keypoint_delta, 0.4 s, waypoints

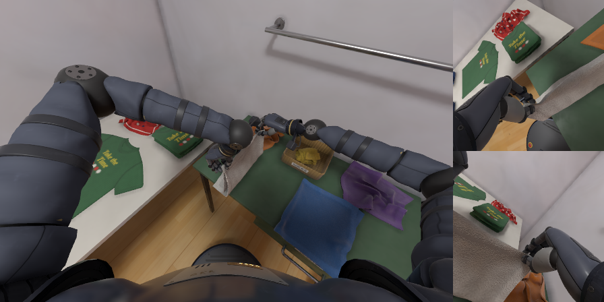R 146 480 481, -37 87 32, -67 -49 56, 0, tips 17 41 124, 20 56 127, 3 52 125, -12 47 119, -28 54 109. L -4 481 305, 18 97 -16, 74 -24 -62, 0, tips 15 -40 124, 23 -54 126, 5 -56 126, -12 -46 119, -28 -49 109. Base. Head 0 52. Camera 1456, 0 79 62, 100 0 0

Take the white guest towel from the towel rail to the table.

R580600434515509487508508493t502531484i499476489m501492496r500500500l500500500 L590602424491504509491502510t505468484i497520490m500511495r500500500l500500500 B500500500 E501500
